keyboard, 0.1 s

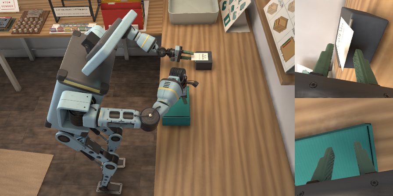R 128 1343 1161, 21 98 -2, -6 -1 -100, 36. L 211 1425 1632, 98 18 -7, -18 98 3, 36. Base. Camera 2265, -5 75 66, 100 7 0

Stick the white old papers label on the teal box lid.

L> x36
